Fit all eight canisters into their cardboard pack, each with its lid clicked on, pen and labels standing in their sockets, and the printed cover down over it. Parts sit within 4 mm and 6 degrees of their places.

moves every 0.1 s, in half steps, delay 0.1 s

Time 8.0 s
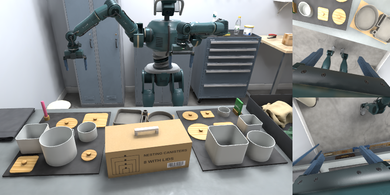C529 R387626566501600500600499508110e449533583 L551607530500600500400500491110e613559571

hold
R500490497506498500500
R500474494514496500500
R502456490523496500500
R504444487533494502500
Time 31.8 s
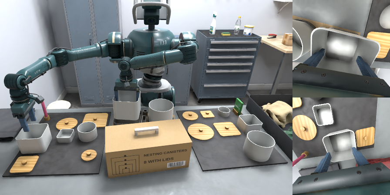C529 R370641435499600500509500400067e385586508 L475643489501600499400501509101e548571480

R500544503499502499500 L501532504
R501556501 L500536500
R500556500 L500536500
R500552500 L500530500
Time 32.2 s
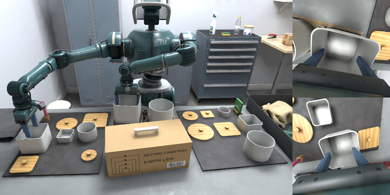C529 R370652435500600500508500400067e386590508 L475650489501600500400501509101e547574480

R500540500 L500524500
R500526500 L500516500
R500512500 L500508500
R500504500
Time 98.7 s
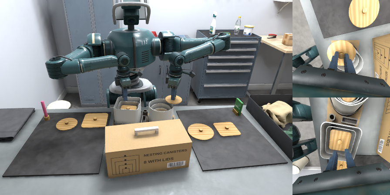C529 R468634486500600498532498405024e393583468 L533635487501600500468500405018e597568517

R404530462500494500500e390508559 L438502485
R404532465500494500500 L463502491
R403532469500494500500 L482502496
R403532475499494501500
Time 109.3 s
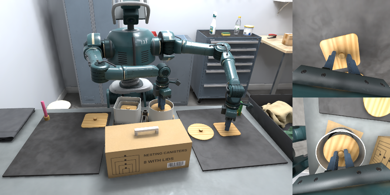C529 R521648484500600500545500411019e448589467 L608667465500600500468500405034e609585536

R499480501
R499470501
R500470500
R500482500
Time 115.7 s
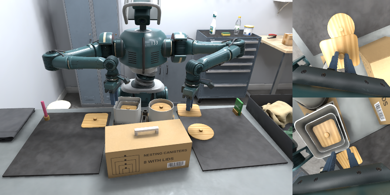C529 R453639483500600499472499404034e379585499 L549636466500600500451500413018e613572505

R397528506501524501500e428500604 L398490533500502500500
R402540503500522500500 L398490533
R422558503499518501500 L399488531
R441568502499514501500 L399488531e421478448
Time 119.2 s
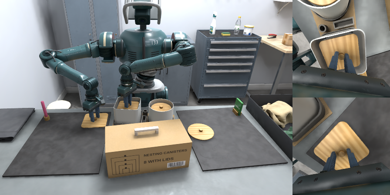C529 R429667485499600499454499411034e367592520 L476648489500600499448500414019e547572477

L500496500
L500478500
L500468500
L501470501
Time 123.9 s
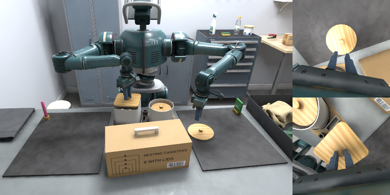C529 R475636489499600500442500419019e401583481 L570652460499600500454500411023e620579514

L517536495e497504497
Re500496500 L503518497
L500506500e501502501
hold
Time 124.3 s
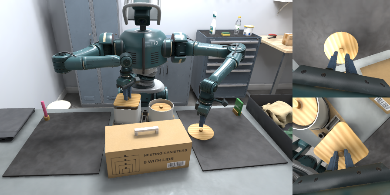C529 R475636489499600500442500419019e401582481 L572656459500600500454500411023e620579513

hold
hold
hold
R500508500497500500500 L500500500500500500510
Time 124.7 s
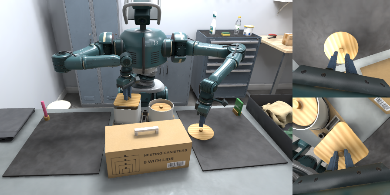C529 R475636489499600500442500419019e401582481 L572657460500600500454500411023e620580514

R500518500
R499524501 L500502500
R500524500 L500504500
R500524500 L500510500
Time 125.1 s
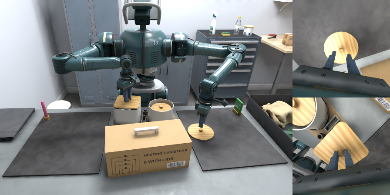C529 R475641489499600499442499419019e401585481 L572657459500600500454500411033e620580513

R500522500 L500520500
R500526500 L500532500
R500530500 L501540499
R500530500500500500500 L500536497
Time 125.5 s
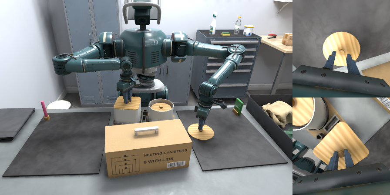C529 R475642489500600499442499419019e401586481 L572663460500600500454500411033e619582512

L499526499
L500514497
L501504499
R500524500
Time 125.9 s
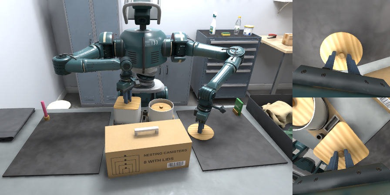C529 R475642489500600499442499419019e401586481 L572667460500600500454500411033e619584511

R500514500
R500500500
R500484500
R500474500
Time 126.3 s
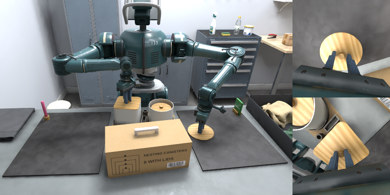C529 R475641489500600499442499419019e401586481 L572667459500600500454500411033e619584512

R500472500
R500484500
R500490500
hold
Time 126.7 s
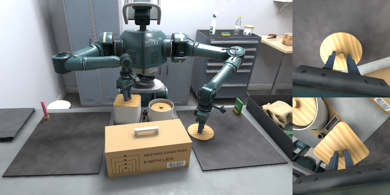C529 R475638489500600499442499419019e401584481 L572667459500600500454500411033e619584512

hold
hold
R500504500 L500502500500500500476
R500512500501500499500
R500516500
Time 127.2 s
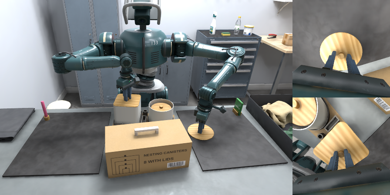C529 R475639489500600498442499419019e401585481 L572667459500600500454500411027e619584512

R500514500
hold
hold
hold
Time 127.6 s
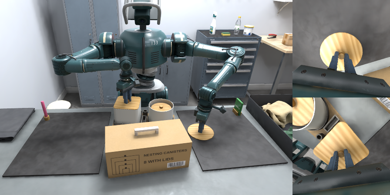C529 R475641489500600499442500419019e401586481 L572667459500600500454500411018e619584512

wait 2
R500500500500500500510 L500484500
R500500500500500500505 L500464500
R499498501 L496434501
L487412507
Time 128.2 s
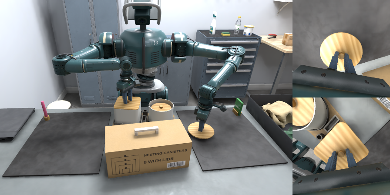C529 R475641489500600499442499419025e401586481 L572662460500600500454500411018e620581513

R500498500 L472404514
R500494500 L453408523e494462497
R500482500 L432424533
R496468501 L416442540
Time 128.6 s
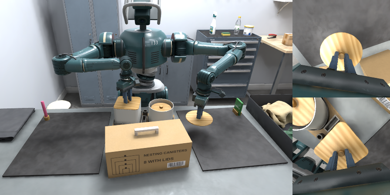C529 R475640489500600499442500419024e401585481 L565642463500600500454500411018e619574513

R476450501 L408464546
R452440499e452462533 L402478548
R422458500500498500500 L398488550
R400484500500496500500 L399492548
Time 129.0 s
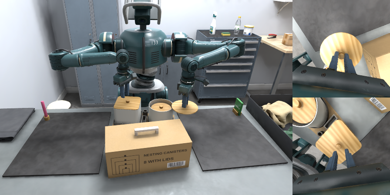C529 R468629489500600499442499419024e391579488 L545635473501600500454500411018e610569503

R388500500500496500500 L402498548e436480443
R388504500500496500500 L412500544e431484447
R388504500501496501500 L435506533500500503500e450490463
R390504499501496501500 L460508519
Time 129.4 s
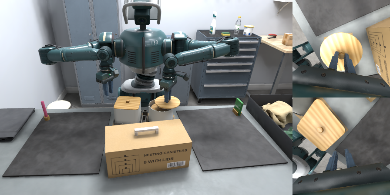C529 R445629489501600499444500417024e370582512 L525634482500600499453500412018e597566492

R390504499499496501500 L483506508
R388504500499496501500 L494502503
R388504500500496500500
R390504499500494500500
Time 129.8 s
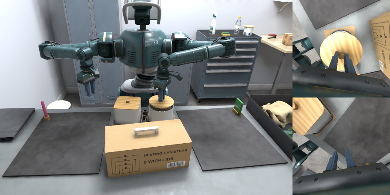C529 R421630489501600499447500415024e362583539 L521636484499600499454499411018e595566490

R387504499
R388504500500496503500
R388504500500496503500e502506565
R390504499499494501500e505506551
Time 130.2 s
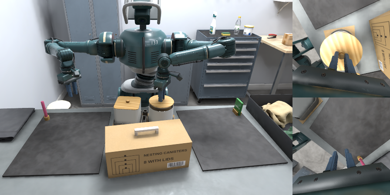C529 R397631489500600499449500414024e361583557 L521636484499600499454499411018e595567491

R390504499e505504540
R390504501501496501500e502500531
R395504502501496501500e503500520
R402504500500496503500e500500511
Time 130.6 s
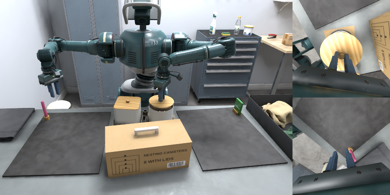C529 R374632489501600500452500412024e362584563 L521636484499600499454499411018e595566491

R426502499499496501500e501502504
R455500499
R479500498
hold
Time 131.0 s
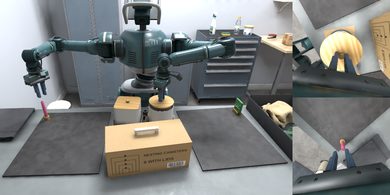C529 R360632489500600499454499411024e363584564 L521636484499600499454499411018e595567491

hold
hold
hold
R501514499501500501510 L500510500501500499500
R501528496 L499522501
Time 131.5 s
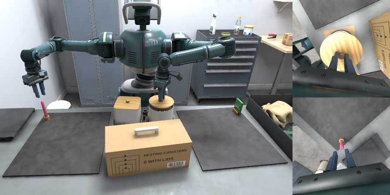C529 R360632489500600499454499411024e363584564 L521636484499600499453499411018e595567490

R500544494 L499526501
R500552497 L500524500
R500544500 L500524500
R500530500500500500500 L500522500
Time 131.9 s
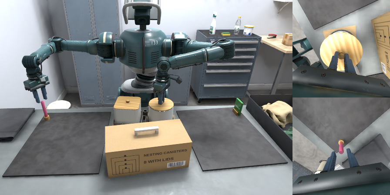C529 R360642488500600500454500411034e362583563 L521641484500600500453500411018e594569489

R500516500 L500530500
L500532500
L500530500
R500502497
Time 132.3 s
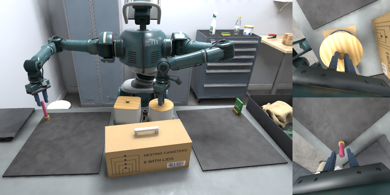C529 R360645489500600500454499411034e362583563 L521642484500600499453500411019e594570489

hold
hold
L500524500
L500514500
L500500500
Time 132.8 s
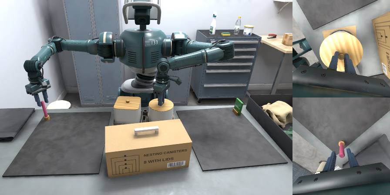C529 R360645489500600500454500411034e362583563 L521642484500600499453500411019e594570489

L500484500
L500474500
L500472500
L500484500
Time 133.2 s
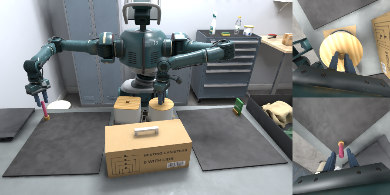C529 R360645488500600500454500411034e362583563 L521639484500600500454500411019e595569490

L499490499
hold
L500496500
hold
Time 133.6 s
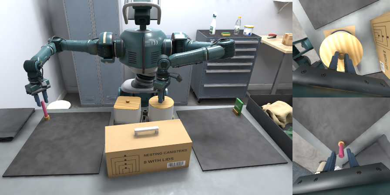C529 R360645488500600500454500411034e362583563 L521637484500600500453500411018e595568490

R500500500
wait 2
R500500500500500500475 L499506501
L499514501e497500497
L500518503
L500514500
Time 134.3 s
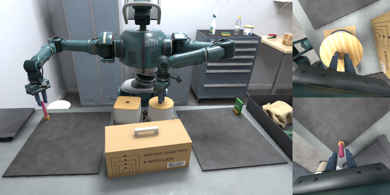C529 R360645488500600500454500411017e362583563 L521640484500600500454500411018e594569489

L500508500
hold
R499502501500500500493
hold
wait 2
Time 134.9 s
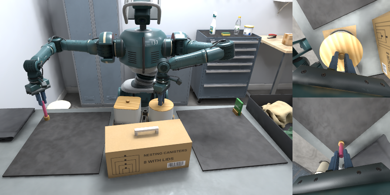C529 R360645488500600500454500411015e362583563 L521642484500600500453500411018e594569489

R500502500
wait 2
R500486500 L500500500500500500510
R500466500e499506501 L500498500500500500505
R500434500e500508500
R506410500e499506496 L500498500
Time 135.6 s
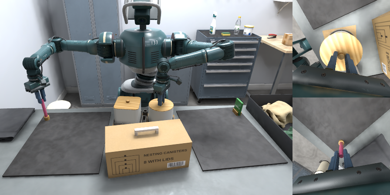C529 R360637488499600500454500411015e362584563 L521641484500600500454500411023e594569489

R527402502 L500498500
R551408503 L500494500
R578432505 L501482501
R599458507 L504468501
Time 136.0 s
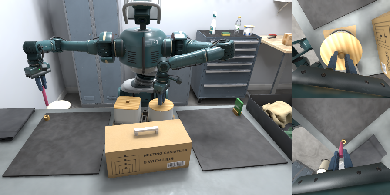C529 R370619489499600500454499411015e362584561 L521639484500600500454500411023e594568489

R610480507 L524450505500496500500
R613492507501500499500 L551444509500492500500
R614496508 L580464514500488500500
R617496508 L602492518500486500500
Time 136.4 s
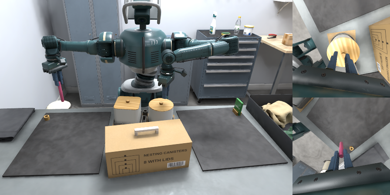C529 R393616491499600500454499411015e361583554 L531630486500600500458500409023e605565499

R617496508501500499500 L611508520500484500500e591522602
R617496508 L611510520500484497500
R616496507 L610510518500484497500
R616496507e521486390 L610512518500484500500
